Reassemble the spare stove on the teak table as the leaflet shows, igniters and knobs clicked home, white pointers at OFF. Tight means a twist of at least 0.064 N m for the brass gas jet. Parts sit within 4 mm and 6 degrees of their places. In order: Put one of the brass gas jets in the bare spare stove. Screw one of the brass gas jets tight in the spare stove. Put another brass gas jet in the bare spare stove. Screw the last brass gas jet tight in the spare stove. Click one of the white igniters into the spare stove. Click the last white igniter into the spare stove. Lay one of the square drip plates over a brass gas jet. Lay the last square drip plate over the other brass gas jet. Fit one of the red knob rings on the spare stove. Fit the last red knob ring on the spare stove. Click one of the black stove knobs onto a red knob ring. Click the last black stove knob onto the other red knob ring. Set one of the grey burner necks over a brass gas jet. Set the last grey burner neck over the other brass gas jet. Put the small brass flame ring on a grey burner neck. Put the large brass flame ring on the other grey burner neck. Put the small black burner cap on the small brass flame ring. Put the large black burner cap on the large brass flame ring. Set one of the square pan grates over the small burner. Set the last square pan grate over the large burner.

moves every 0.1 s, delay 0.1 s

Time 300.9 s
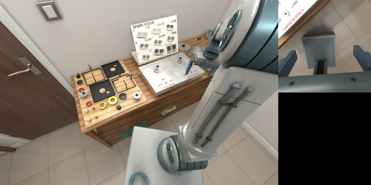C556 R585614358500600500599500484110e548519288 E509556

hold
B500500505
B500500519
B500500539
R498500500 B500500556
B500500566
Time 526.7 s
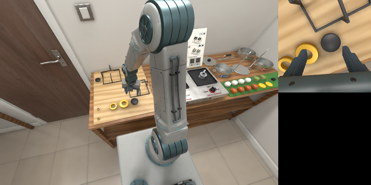C554 R488656360500600500599500484068e515527316 E486554

R449509479500506501500
R449509480500507501500
R454512481500506501500
R461517484500505500500
R477521490
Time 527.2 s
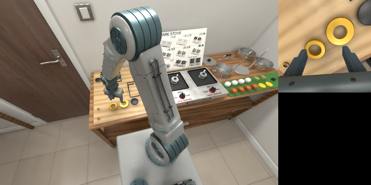C554 R461661349500600500596500472068e499531315 E486554

R491520496
R500513500
R501504500500500501500
R500500500
hold
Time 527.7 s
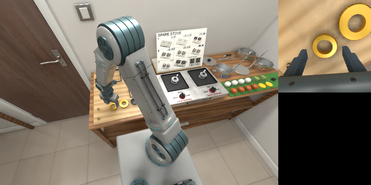C554 R455669347500600500595500470068e492536318 E486554

hold
R501510501
R501520501
R501522501
R500517500
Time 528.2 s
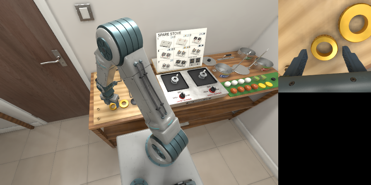C554 R455673347500600500595500470068e489538320 E486554

R501509500
R500503500
hold
hold
R500500500500500500460
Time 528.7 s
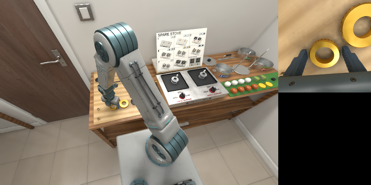C554 R455678347500600500595500470068e487541322 E486554

R500500500500500500460
R500500500500500500460
R500500500500500500490
R500500500500500500490
R500500500500500500490
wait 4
R503483501
R509467503
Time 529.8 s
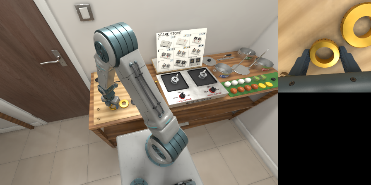C554 R455677347500600500595500470056e487541322 E486554

R524463508
R539471513
R547478517
R550481518
R552483518
